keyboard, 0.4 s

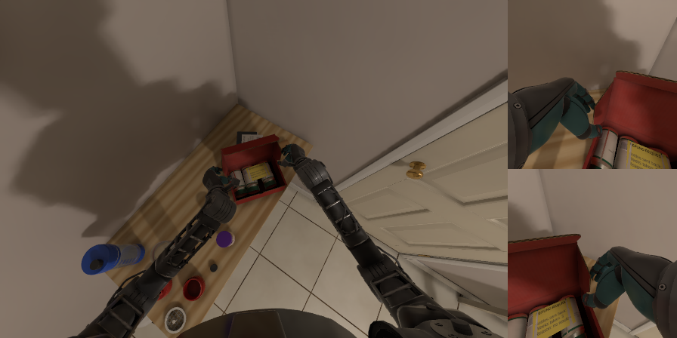R 120 653 318, -43 88 18, 38 -1 93, 34, tips 15 22 124, 22 70 125, 4 72 125, -13 72 121. L -122 649 240, 30 83 48, 84 1 -54, 34, tips 15 -22 124, 22 -69 125, 4 -72 125, -13 -72 121. Base. Camera 1682, 0 93 38, 100 0 0

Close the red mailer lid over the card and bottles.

R> d52 r2 w46 k3 q3 l6 z8 thumb 0 -4 0 index 0 5 0 middle 0 3 0 ring 0 4 0 L> a64 r2 w13 k10 e5 j7 z10 thumb 0 5 0 index -1 -6 0 middle 0 -5 0 ring 0 -5 -1
